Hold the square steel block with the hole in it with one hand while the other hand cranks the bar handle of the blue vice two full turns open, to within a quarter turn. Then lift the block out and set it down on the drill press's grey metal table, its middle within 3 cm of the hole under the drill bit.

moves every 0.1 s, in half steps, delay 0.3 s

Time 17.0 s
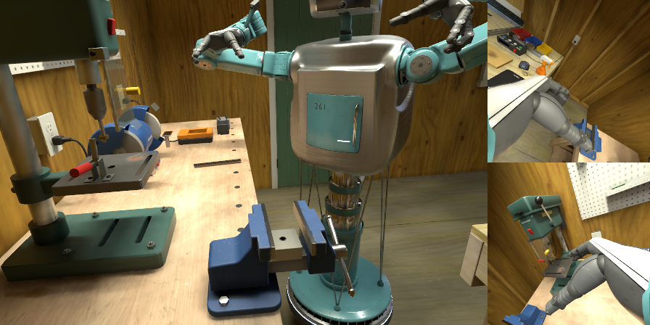C522 R482506465501547412400496497096t515488623i521606624m504606625e463508561 L583499405416539463449465579096t515512623i521394624m504394625e678490432

hold
R504500491501496504500 L495502495502502500500
R511498476506490509500 L487502485502508500500
R516496460510482514500t500501500i500499500m500499500 L478504475504512503500
R522494449511478518500 L471506470504516503500
R525496446512476523500t500503501i500498501m500498500 L469508470506518501500
R527496444512474523500i500498501m500497500 L469508470506518503500
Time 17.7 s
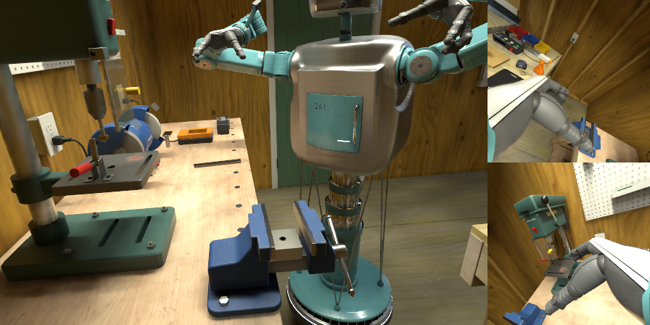C522 R484506462504550413401492491096t515488623i521606624m504606625e463508559 L581499403414539466452464580096t515512623i521394624m504394625e678490431

R527498444512474523500t500501500i500499500m500499500 L471510470506516503500
R527498444512474523500i500499500m500499500 L471510472506516503500
R527500446512474523500 L472510474506518503500
R529502446514474523500m500499500 L474512475504518503500
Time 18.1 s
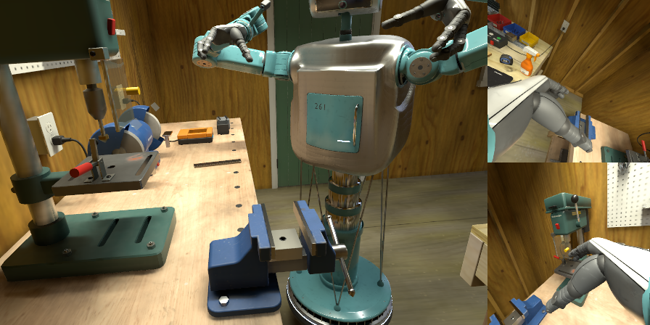C522 R490505450510559420407478472096t515491624i521603625m504604625e464506550 L574501397410539479463460584096t515512623i521394624m504394625e676493428

R529502446514474523500 L476512475504518503500
R527504446512474523500t500501501i500503499m500499500 L476512477506518503500
R527506446512474521500m500499500 L477512479506518503500
R527506446512476521500t500502501i500505499e518484461 L479512482506518503500
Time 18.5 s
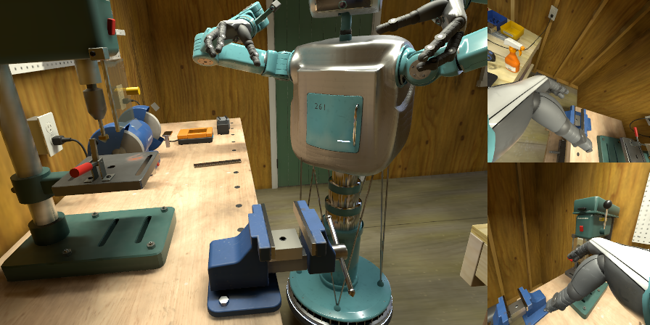C522 R496506438514569429419467452095t515490623i521599626m504603625e466504541 L568503392408538493475456586096t515512623i521394624m504394625e675495425

R527506446512476523500t500503501e522480459 L481514482506518503500
R525504446512474523500t500507502i500501500m500498501 L481514484506516503500
R523508445512476521500t500501500i500499500m500498500 L480512486506516501500
R520508447510478520500t500502501i500497501 L482510486506518501500
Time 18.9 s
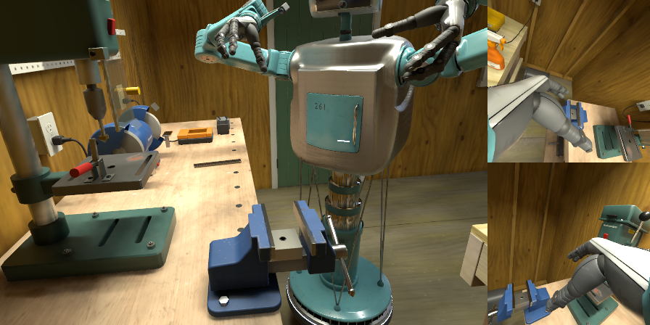C522 R502508427515578439436460434095t515492624i521601626m504602625e469501532 L563506388407536507488452587096t515512623i521394624m504394625e673496423

R520508449508478520500t500506501i500494501m500497500 L484512487506518503500
R520506449509478518500t500501500i500499500m500499500 L486512487506518503500
R518506448509480516500t500506501i500496501m500498500 L488512490506518503500
R514506448509482516500t500496499i500502499 L488512490504518503500
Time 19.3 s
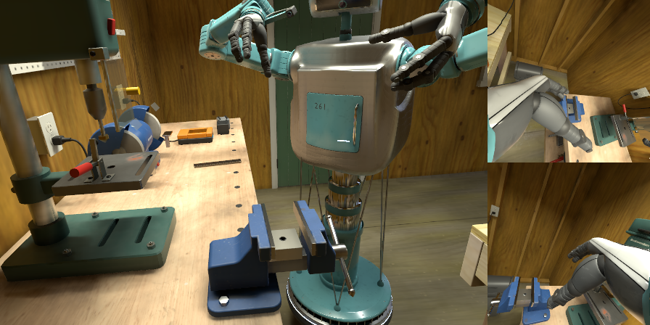C522 R506509415512585449455458421090t515495625i521600626m504600625e475498523 L559509385408534521500448586096t515512623i521394624m504394625e670496421

R514504450509484516500t500497500 L490510490504516501500
R514504450507484516500t500506501i500495501m500496500 L491506492504512503500
R511504451506484513500t500500499i500500499m500499500 L494504497502508502500
R509502451506486511500t500505501i500497501m500498500
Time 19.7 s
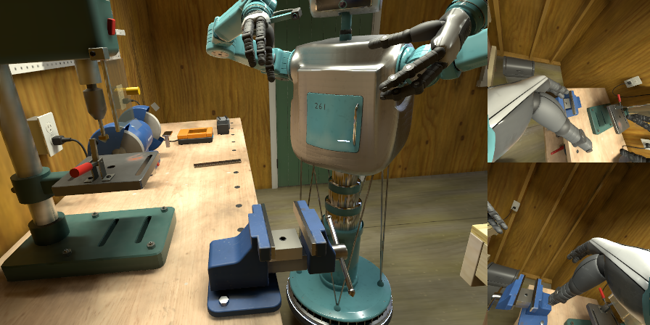C522 R510511404508590457473460412084t515498626i521597626m504598625e482497513 L556511383411532534512445583096t515512623i521394624m504394625e667497418

R507500454504490509500t500493498i500503499m500501500 L500500500
R507502463504492509500t500496499i500501500m500499500
R504502476t500506501i500495500m500496500
R502500490500498502500t500499499i500500499m500501500
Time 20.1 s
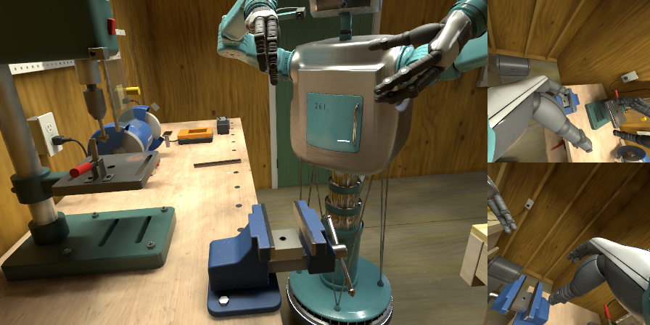C522 R512512394504593462486463408081t515500626i521596626m504596625e491497503 L555512383413530539517445581096t515512623i521394624m504394625e666498417

Rt500503500i500499500m500499500
R498500500t500510501i500495501m500497500
Rt500498500i500501500m500501500
Rt500496499i500503499
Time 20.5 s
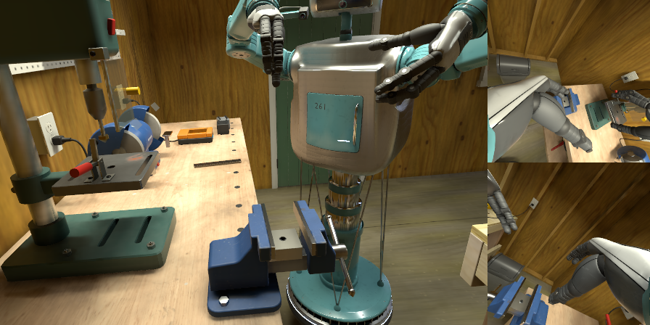C522 R513512390502593464490464407080t515500626i521594626m504595625e498498497 L555512383413530539517445582096t515512623i521394624m504394625e666498417

R500504500 L500504500
R498512500e498504500 L498512500502500498500e498508500
R498524500e494516499 L498524498e496518499
R498534498e491530496 L498534498e498530500
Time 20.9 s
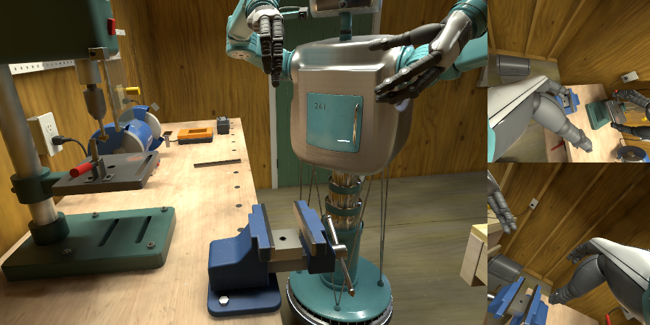C522 R513512390502593464490464407081t515499625i521595626m504596625e498498497 L555512383413530539517445582096t515512623i521394624m504394625e666498417

R498542498e487542495 L498542498e500540498
R500550500502500500500e483548495 L500552500e501548494
R498554500e480546496 L500556500e503548494
R498550498e482542497 L498550500e501544496
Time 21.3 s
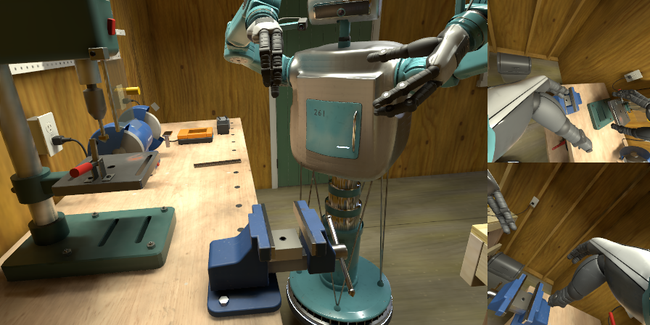C522 R512518389502593464490464407084t515497625i521597625m504596625e497501497 L555518382413531539516444581096t515512623i521394624m504394625e665501417

R500548500e482544497 L498546500e499548494
R500546500e483544495 L500544498e501550494
R500540498e485540495 L500540498e501548494
R500536500e485536495 L500536500e499546494
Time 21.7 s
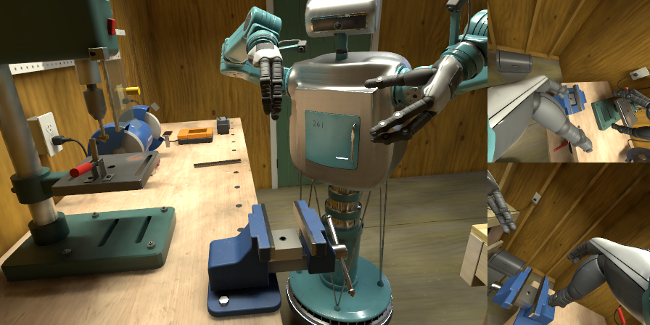C522 R512530389502593464490465407084t515497625i521597625m504596625e493511496 L555529382413531539516444581096t515512623i521394624m504394625e666511416

R500538500e483538495 L500540502e499548494
R500544500e483542495 L500544500e501552494
R500544498500500498500e483542495 L500544498e500554492
R500540500e483540495 L500540500e500552492
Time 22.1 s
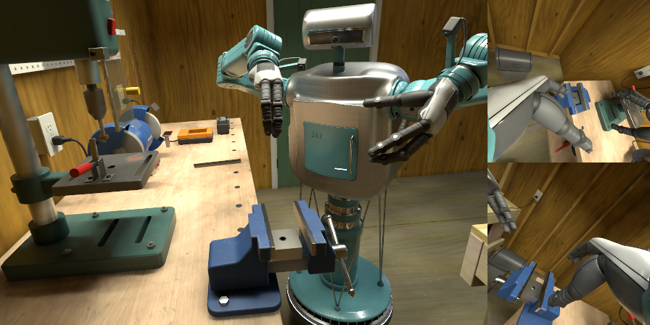C522 R512539389502593464490465407084t515497625i521597625m504596625e489520495 L555538382413531539516444581096t515512623i521394624m504394625e666522414

R500538502e483538495 L500538502e500550492
R500534500e485534495 L500534500e500548492
R500534500e487534493 L500534500e499546494
R500536500e485536493 L500534500e499550494
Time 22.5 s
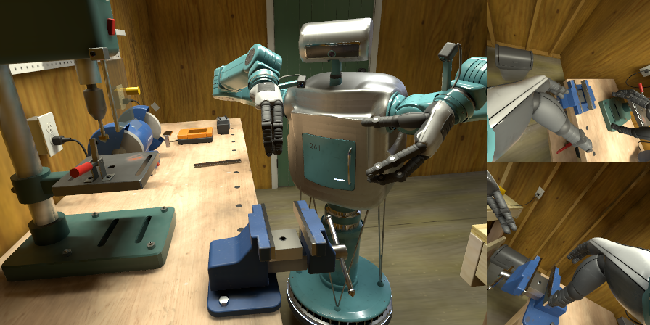C522 R512548389503593465490465407084t515497625i521597625m504596625e485529494 L555548382413531539516444581096t515512623i521394624m504394625e666533413

R500540500e483540493 L500540500e498560489
R500538500e483538493 L500538500e498560489
R502536502e483540493 L502538502e498560489
R502534502500500502500e483538493 L502536502e500558492
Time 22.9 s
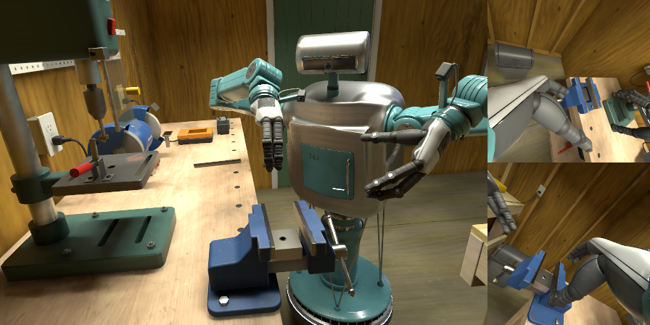C522 R512556389503593464490465407084t515497625i521597625m504596625e482537493 L555555382413531539516444581096t515512623i521394624m504394625e666544411

R502528502e485534491 L502528502e498556491
R504518503e491526494 L502516502e497542493
R504504503 L502504502e500518498
hold
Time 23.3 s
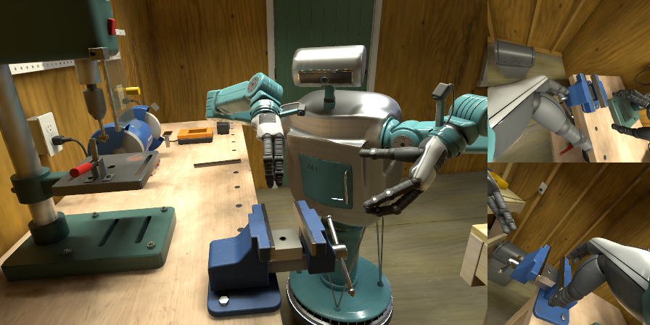C522 R512563389502593464490465407084t515497625i521597625m504596625e479545491 L555563382413531539516444581096t515512623i521394624m504394625e666557409

hold
R498506498500500500500 L498506498500500500500
hold
R500502498
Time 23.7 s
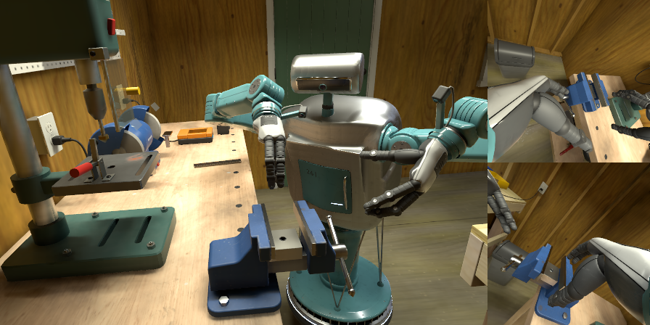C522 R513564390502593464490464407084t515497625i521597625m504596625e477548490 L555564383413530539517444581096t515512623i521394624m504394625e665562409

R501514484502498500500 L494504497510500500500
R500532465504494503500 L485508491520500502500
R501546449506492503500 L478512488530500502500
R503552442506492503500e540524459 L474512487534500502500
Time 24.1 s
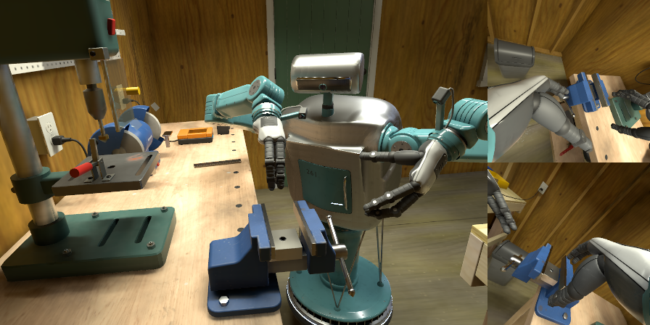C522 R513564389502593464490464407084t515497625i521597625m504596625e477548490 L555564383413530539517443581096t515512623i521394624m504394625e665563408

R503554440505492505500e548518460 L474512487536498503500
R503552442505492505500t500501500i500498500m500498500e555522458 L474512487536498503500
R501546453506494503500t500503501i500497501m500499500 L471514492528500501500
R500538467508498501500t500501500i500498500m500499500 L469512500520500502500
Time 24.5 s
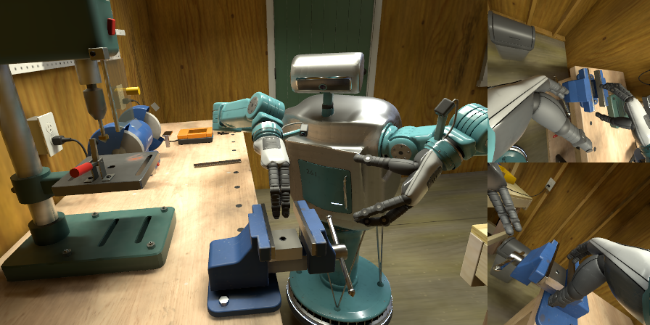C522 R513574379502595468496469405084t515497625i521597625m504596625e484553483 L550566381413519545518427566096t515512623i521394624m504394625e662556407

R501528482508500501500t500503500i500496500m500495500 L470506509
R502522490508500501500t500504500i500495500m500493500 L475504512504500501500
R499516494t500509500i500491500m500488500 L484502509
R499508496502500500500t500509500i500496500m500495500
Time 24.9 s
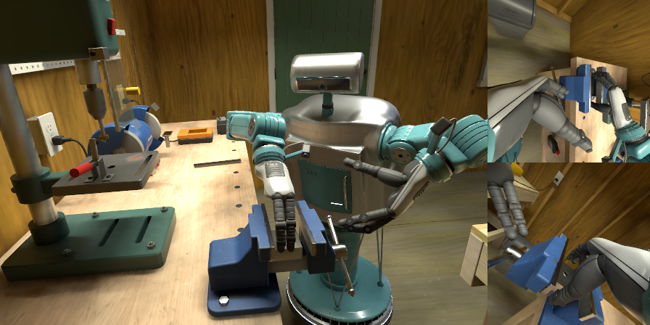C522 R513584370501597474500474403080t515499625i521594626m504595625e494558476 L544568380412509547518416551096t515512623i521394624m504394625e656551405

Rt500508500i500497500m500495500 L500500500
Rt500501500i500496500
R500500500t500503500m500497500
Rt501517498i500488499m500493498
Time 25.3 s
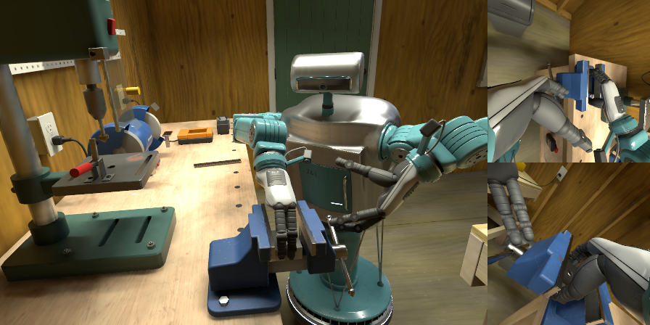C522 R513586369500597477501477403063t515507625i521586626m504585625e499559473 L541568381412509547518415550096t515512623i521394624m504394625e653549404

Rt502532494i500480497m500489497
Rt502536492i500478496m500487497
Rt502539490i499473495m500482497
hold
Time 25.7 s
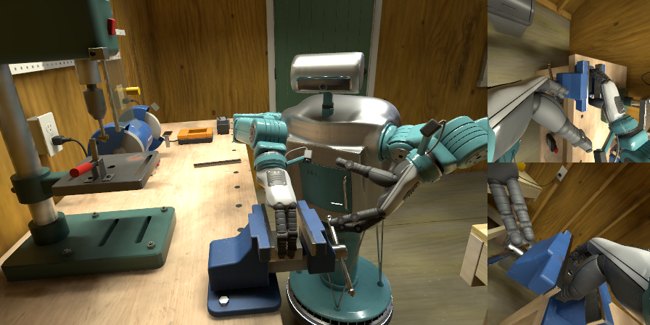C522 R513587369500597477501477403057t516511625i521582625m504583625e499559473 L541568381412509547518415550096t515512623i521394624m504394625e653549404

hold
Rt502537491i500476495m501484497
Rt502535492i500478496m501486497
Rt501530494i500481497m501487498
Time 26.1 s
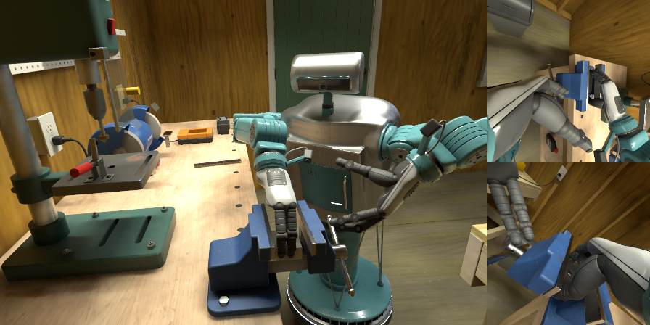C522 R513586369500597477501477403055t516511625i520581625m504581625e499559473 L541568381412509547518415550096t515512623i521394624m504394625e653549404

Rt500527495i500483497m500488498 L499504508
Rt500525496i500484498m500489498 L497508518
Rt500525496i500485498 L497516526
L498524530
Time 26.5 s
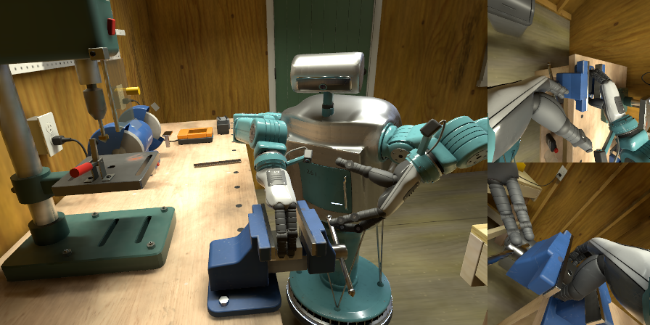C522 R513586369500597477501477403055t516510625i521581625m504581625e499559473 L541569381412509547518415550096t515512623i521394624m504394625e653549404

Rt501527495i499484497 L498544532
Rt501529495i499483497m500488498 L498564532
Rt502532493i499481496m500487497 L500582520
Rt502534493i500480496 L500586502m497495499
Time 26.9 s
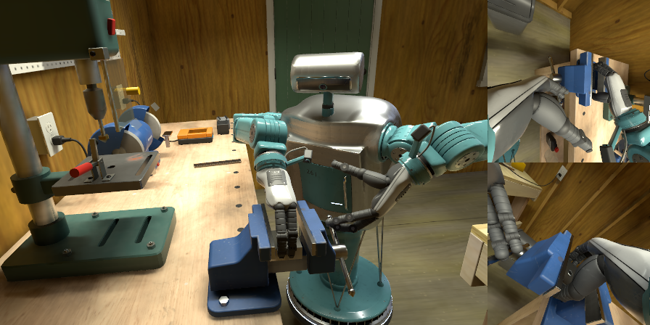C522 R513586369500597477501477403056t515510625i521580625m504581625e499559473 L541572387412509547519416551096t515512623i521394624m506395625e655550405

R498500500 L501580474m497494499
Rt502533493i500481497 L503568452m497492499
L503548433
Rt501531494i499482497 L505528422i501495498m499494499
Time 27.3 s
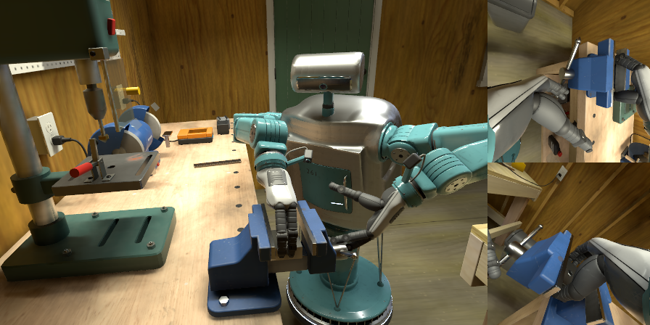C522 R514586369500597477501477403055t515510625i521580625m504581625e499559473 L541588389412510547518416551096t515512623i521394624m505398626e656554404

L506502414i502489497m501500500
Rt501530495i500483497m501488498 L504476413i503487496m502502500
L503450429i504488496m502503500
Rt501529495m501489498 L502432447
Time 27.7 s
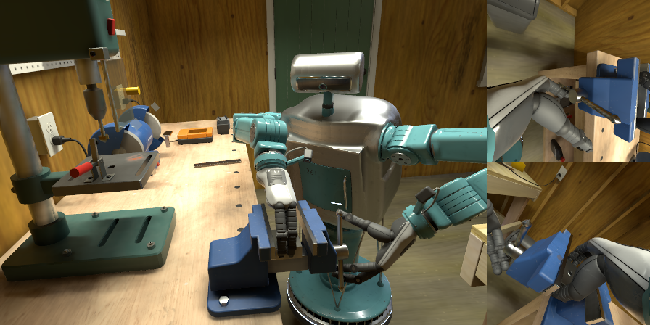C522 R513586369500597477501477403055t515510625i521580625m504581625e499559473 L542596376413509548518415549096t515512623i518402626m502390625e653559400

L499420471i505497499
L497414493
L496418520i506500500
L494428544i506503501
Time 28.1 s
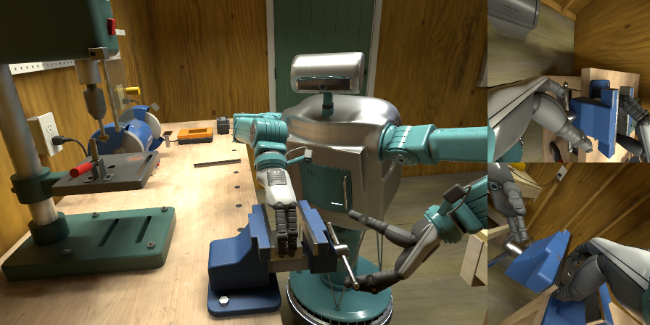C522 R513586369500597477501477403055t515510625i521580625m505581625e499559473 L544586363412509547517415549096t515512623i517390622m504393625e648556398

L492444564i506504502m500503501
L491462578i504504502m500507502
L494490584i501501501m499511503
L494516586i497501500m497515503
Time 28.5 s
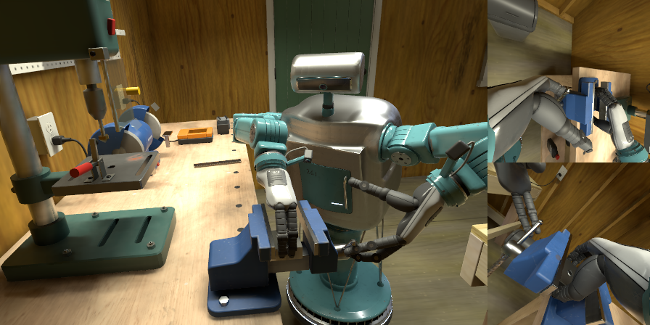C522 R514586369500597477501477403055t515510625i521580625m505581625e499559473 L543571368412510546517415550096t515512623i522391623m505387623e649551400

L496542577m496517504
L499562561i497499500m493515503
L501576537m493510502
Rt502528495i499484498 L501584515m493503501
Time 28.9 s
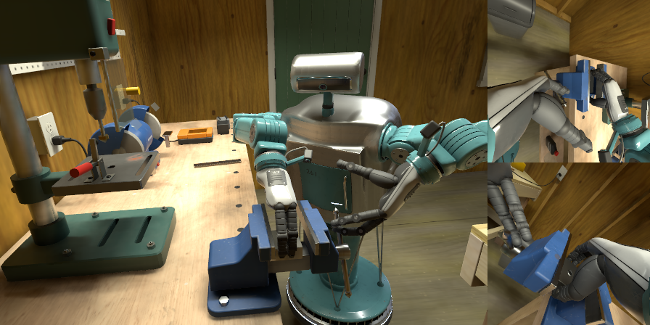C522 R513586369500597477501477403055t515510625i521580625m505581625e499559473 L542571384412509546518417552096t515512623i523396625m510390624e655551404

L501582486m496497500
L503574462m497492499
Rt502529495 L503558442i500497499m499489499
L504542425i500492497m499490498
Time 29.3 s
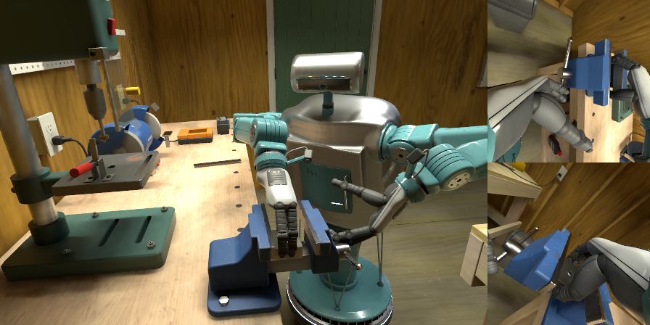C522 R514586369500597477501477403055t515510625i521580625m505581625e499559473 L542586390412509547518416551096t515512623i521395624m503407627e658556404

L506518416i502486496m502494499
L505492411i503483495m503497499
L503462421i504486495
L502440437i504491496
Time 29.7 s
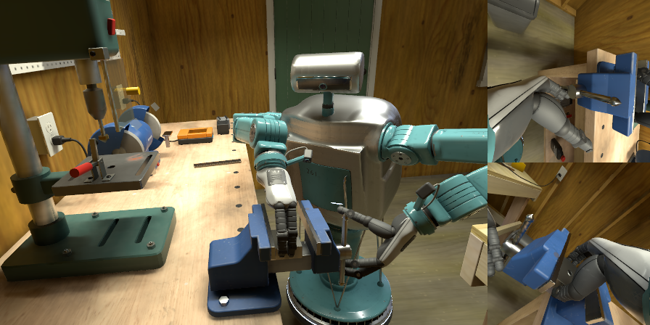C522 R513586369500597477501477403055t516510625i521580625m505581625e499559473 L543596378413509548518415550096t515512623i518404627m501395626e655560401

L502424460i505495498
L499416482i505497499
L498416510i506499500
L498422532i506502501
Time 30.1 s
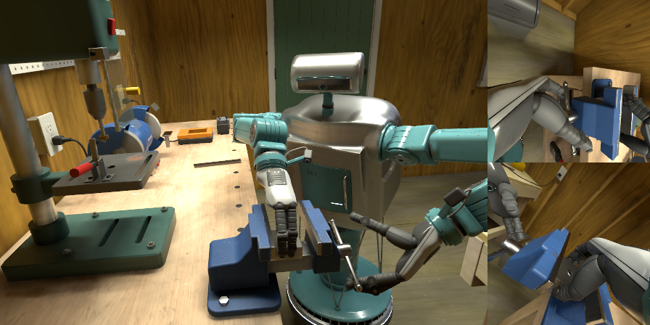C522 R513586369500597477501477403055t516510625i521580625m505581625e499559473 L545588364412509547518415549096t515512623i518390622m504394625e650558398

L496436554i505504502
L495454570i503506502m501506501
L495480580i500505502m500511503
L494502584i497503501m498516504
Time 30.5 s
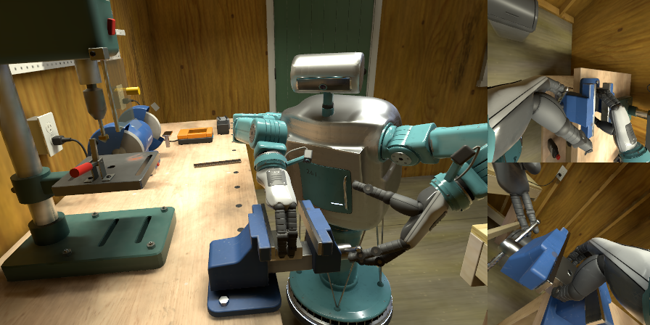C522 R513586369500597477501477403055t516510625i521580625m505581625e499559473 L545573367412509547517415550096t515512623i523388622m504386623e650552400

L494516572m497518505
L499522551i497501500m496519504
L514514523m496513502
L530502504m496506501
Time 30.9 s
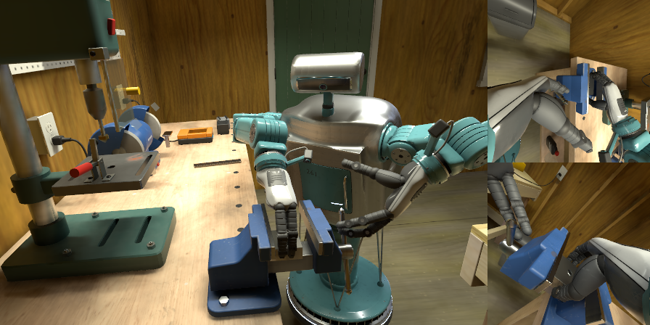C522 R513586369500597477501477403055t516510625i521580625m505581625e499559473 L544569382412509546518416552096t515512623i523393624m509387623e656552404

L545496496m497500500
L553496498m499493499
L537498499m501491499
hold
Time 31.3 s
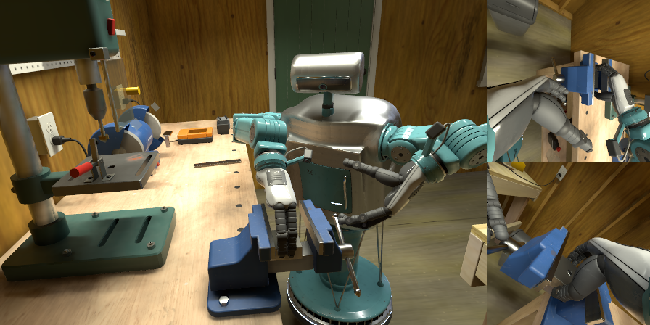C522 R513586369500597477501477403055t516510625i521580625m505581625e499559473 L548571386412509547518416550096t515512623i521394624m504403627e660557406

hold
hold
hold
hold
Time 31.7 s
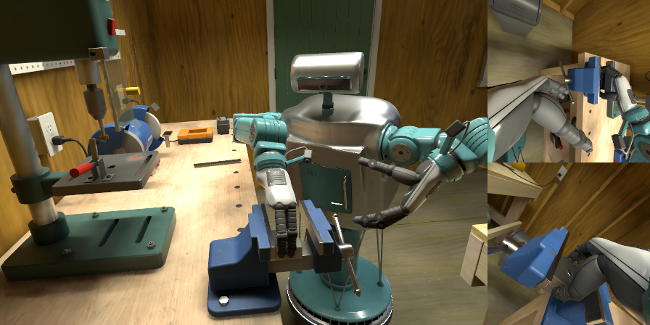C522 R513586369500597477501477403055t516510625i521580625m505581625e499559473 L554571386412509547518415550096t515512623i521394624m504395626e664566407

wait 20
Rt500529495i500483497
hold
hold
hold
hold
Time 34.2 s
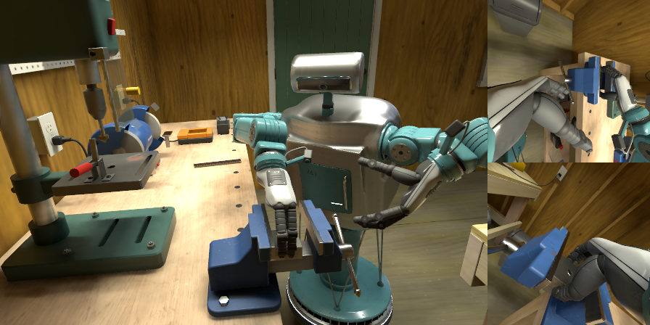C522 R513586369500597477501477403055t516510625i521580625m505581625e499559473 L554571386412509547518415550096t515512623i521394624m504394626e664565407

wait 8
R506496501t502529495 L511484506
R512490502 L520468514
R515476509496500499500 L529456520
R511464518492500499500 L531450520
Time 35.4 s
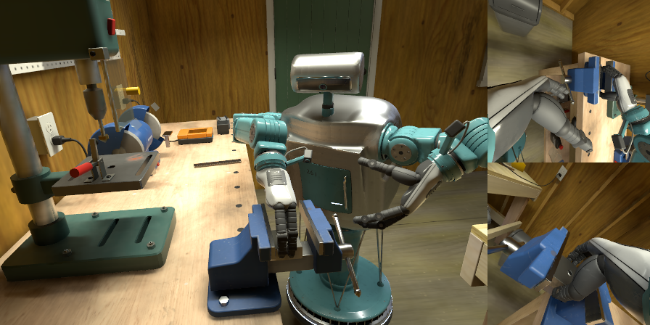C522 R513586369500597477501477403055t515510625i522580625m505581625e499559473 L554571386412509547518415550096t515512623i521394624m504394626e664565407

R501450535490500500500 L529452520
R497440550488500500500 L521462516
R492434564488502498500 L512478510
R487436571489504496500
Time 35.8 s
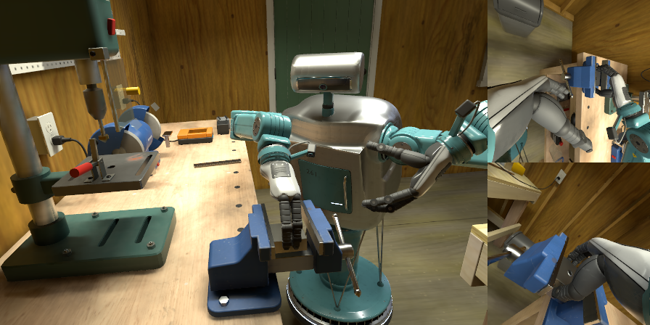C522 R516582371501597474501474403055t516510625i522580625m505581625e496557475 L559562390412509547518415550096t515512623i521394624m504394626e666569408

R468444569489508494500
R449452566490514490500
R429462562492522486500
R419466560493526484500
